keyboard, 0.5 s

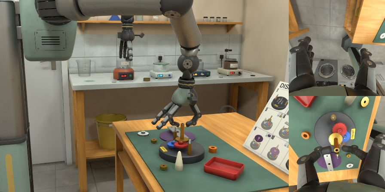R 142 353 1064, -6 100 -2, -96 -6 -27, 24, tips 0 -22 129, 23 99 132, 0 20 131, -23 103 129. L -91 154 1671, 0 100 0, 28 0 -96, 126, tips 0 76 145, 23 -74 147, 0 -74 147, -23 -74 147. Base. Camera 1320, 0 22 98, 100 -1 0

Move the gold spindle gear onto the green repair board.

R> f16 e1 x10 thumb 0 5 1 middle 0 -5 0
